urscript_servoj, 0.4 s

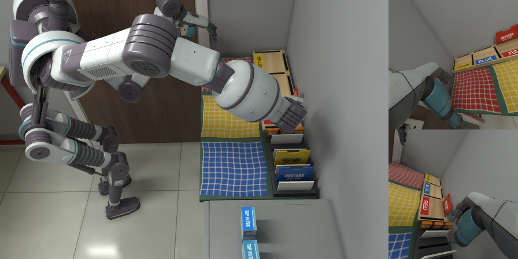R joints -12 136 -14 81 36 40 73, 751 -599 185, 12 6 -99, 80 58 13, 26, tips 21 35 153, 30 81 155, 5 82 155. L joints 55 -23 -16 122 -28 -115 1, 654 -29 202, 0 0 -100, -100 0 0, 119, tips 21 14 152, 30 -130 154, 6 -130 154. Torso joints 423. Base. Camera 192 -1179 1125, 20 59 -78, 91 -41 -8
servoj([-0.2110, 2.3730, -0.2361, 1.4125, 0.6309, 0.6980, 1.2768]) # right
rq_move(198) # right
set_thumb([0.021, 0.035, 0.153]) # right
set_index([0.030, 0.081, 0.155]) # right
set_middle([0.005, 0.082, 0.155]) # right
servoj([0.9647, -0.4036, -0.2805, 2.1233, -0.4822, -2.0061, 0.0119]) # left
rq_move(0) # left
set_thumb([0.021, 0.014, 0.152]) # left
set_index([0.030, -0.130, 0.154]) # left
set_middle([0.006, -0.130, 0.154]) # left
set_torso([0.423])
set_base([0.000, 0.000, 0.0000])

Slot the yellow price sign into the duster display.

servoj([-0.3162, 2.3754, -0.2281, 1.2277, 0.5110, 0.9540, 1.2311]) # right
rq_move(197) # right
set_thumb([0.021, 0.034, 0.153]) # right
set_middle([0.005, 0.082, 0.154]) # right
